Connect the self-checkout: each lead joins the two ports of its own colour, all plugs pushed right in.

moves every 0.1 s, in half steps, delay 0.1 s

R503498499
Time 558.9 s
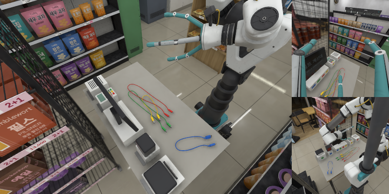C553 R512578376415529543551535578175t500404700i583548700m417548700e561497410

R503496499t500506500i495497500m505497500
R503494499t500512500i490494500m510494500
Rt500511500i490494500m510494500
Rt500511500i491495500m509495500
Rt500511500i490495500m510495500
Rt500511500i491495500m509495500
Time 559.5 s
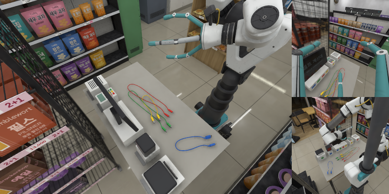C553 R512578376415529543551535578150t500419700i571541700m429541700e561497410

Rt500511500i491495500m509495500
Rt500511500i491494500m509494500
Rt500511500i491494500m509494500
Rt500511500i490494500m510494500
R507496500t500511500i490495500m510495500
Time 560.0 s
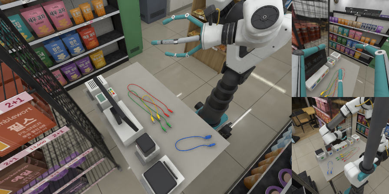C553 R512577376415529543551535578113t500438700i555531700m445531700e561497410

Rt500511500i490495500m510495500
Rt500512500i490494500m510494500
Rt500512500i490494500m510494500
Rt500512500i490494500m510494500
Rt500512500i489494500m511494500
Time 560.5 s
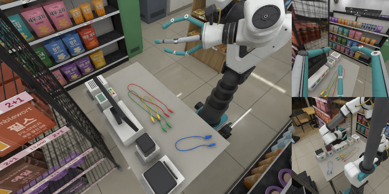C553 R513577376415529543551535578075t500458700i539522700m461522700e561497410

Rt500513500i489494500m511494500
Rt500513500i489494500m511494500
Rt500506500i489493500m511493500
Rt500505500i495497500m505497500
Rt500503499i498499499m502499499 B499498500
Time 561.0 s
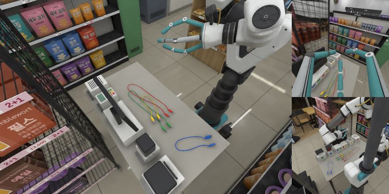C553 R513577376415529543551535578035t500478700i521512700m479512700e561497410

Rt500510497i490494496m510494496 B494491500
Rt500501500i498499500m502499500 B486479500
B477466500
B471456500
R494498519 B468451500
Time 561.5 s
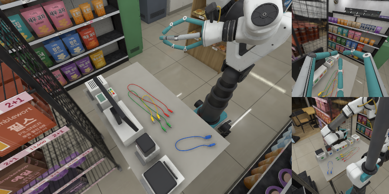C553 R514577382414529543551535579024t500482699i516509699m484509699e561497419

Rt500499500 B468452500
B471457500
B477467500
B486480500
B494493499
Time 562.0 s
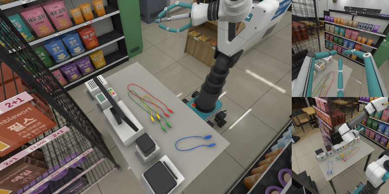C553 R511577414415530543551535578027t500480700i517510699m483510699e560497447

hold
hold
hold
hold
hold
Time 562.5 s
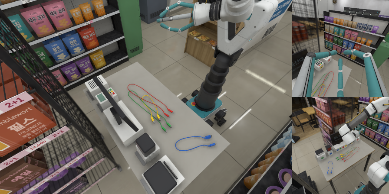C553 R514577413414529543551535579027t500480700i517510699m483510699e561497448

hold
hold
hold
hold
B500500500
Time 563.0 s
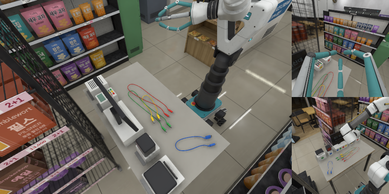C553 R512577415415529543551535578027t500480700i517510699m483510699e560497450

hold
R504502498499500497500
R505508496499498495500
R506516490499498490500
R507522483496496486500
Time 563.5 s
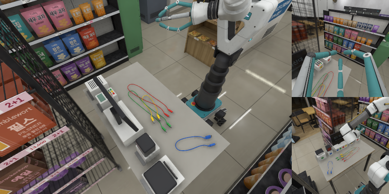C553 R512578415415530543552535578027t500480700i517510699m483510699e560497450

R510530478495496481500e461514501
R512538475493496475500e450518504
R517546470492494470500e441522503
R519552467491494467500e435526505
R523556460489492464500e428532505
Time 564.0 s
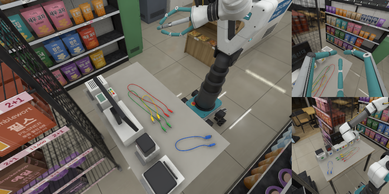C553 R514585411419543539554530579027t500480700i517510699m483510699e553499450

R527558456487492458500e422538508
R530560451486492453500e413544511
R534562448483494449500e408552512
R538560446481494445500e404560515
R542558443478496441500e402568518
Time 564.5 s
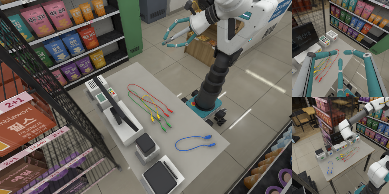C553 R520599401433568531557521579027t500480700i517510699m483510699e538507451

R545554441477496439500e398578522
R548550440475496435500e396588526
R551544439474496432500e395598530
R553538440472498429500e400606535
R556530442472496424500e404614540
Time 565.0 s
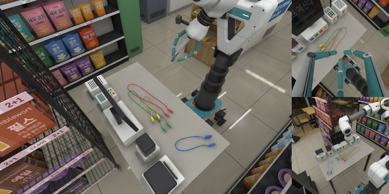C553 R531612389467593517561508579027t500480700i517510699m483510699e518522455

R558520443470496419500
R559506444466494414500
R555492444464494410500
R548476444457496409500e430642562
R533460445453498409500e440644569
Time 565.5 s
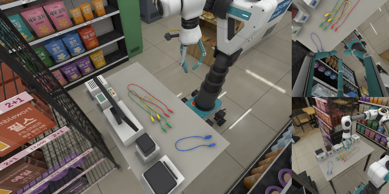C553 R545616376521598497558490581027t500480700i517510700m483510700e501545463

R510448446446504409500e450648575
R482438446442512412500e462652579
R447438447439520417500e474650586
R417446448440532424500e485646586
R394464449442542432500e496642583
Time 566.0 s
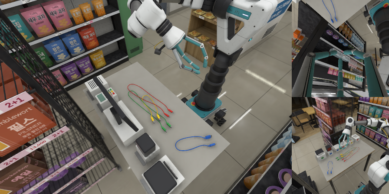C553 R550604363571561466552486584027t500480700i517510700m483510700e491573476

R384490445449552441500e506638575
R391524438460558449500e515634559
R409560425472562456500e522632542
R438592414485564462500
R471618410496564463500
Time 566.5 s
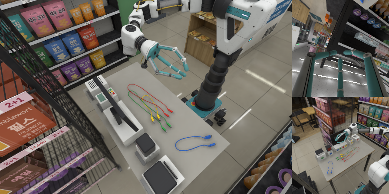C553 R528600349569514429573487567027t500480700i517510700m483510700e492599489

R498630411505562464500
R514630418511560465500
R516620428515558462500
R507608439519558458500
R487594451523560451500
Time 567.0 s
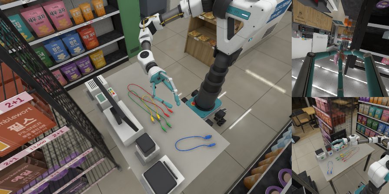C553 R523623331536503407588466533027t500480700i517510700m483510700e500625488

R464586461527562444500e549582482
R448582470531562437500e543568476
R442584481537558431500e536556472
R443588491542556427500e528540467
R453592498546550423500e521528464
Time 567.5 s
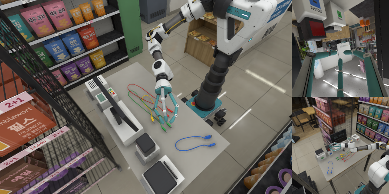C553 R513641322499514401572432490027t500480700i517510700m483510700e509641484

R473596507549546422500e516518461
R493594517552540421500e512510459
R513592526552536424500e509506459
R529584535553530427500e506502462
R541576542551528430500e502500464
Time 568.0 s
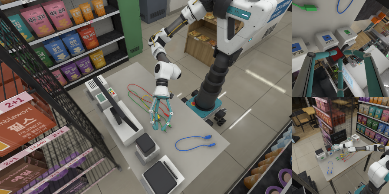C553 R506662325488549414521416449027t500480700i517510700m483510700e513645476

R542564547550526432500e500496468
R540552551548526435500e501494470
R531538550545526438500e499492474
R520526550541528440500e497492480
R507516545535530442500
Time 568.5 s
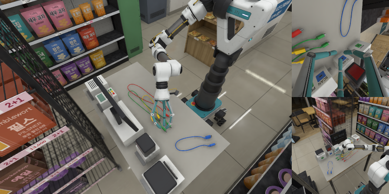C553 R514678335504577436474439425027t500480700i517510700m483510700e513645470

R494506543532534444500
R484498539528536447500
R477494536526538450500
R473490531521536455500
R474488525518534460500
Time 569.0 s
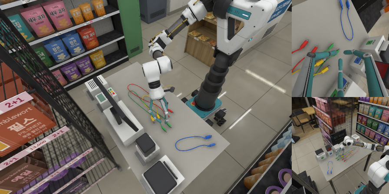C553 R514680345522584451439473426027t500480700i517510700m483510700e512644468

R476488521514528467500
R481488517511524472500
R486490513509518480500
R489492507506512485500
R495494504
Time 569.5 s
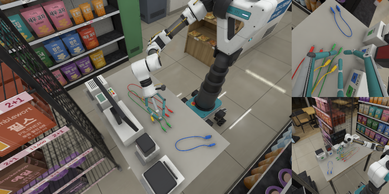C553 R510678349533582454422496438027t500480700i517510700m483510700e511642468

hold
hold
R503498499500502500500
hold
hold
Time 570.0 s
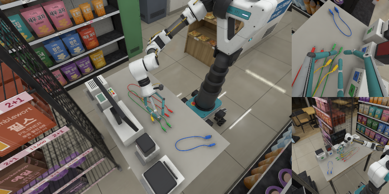C553 R509678350535582454420500440027t500480700i517510700m483510700e511642468

R505512491500498500500t500501500i499499500m501499500
R505528482
R507542476501496503500
R508546474501496503500
R509548473501494503500
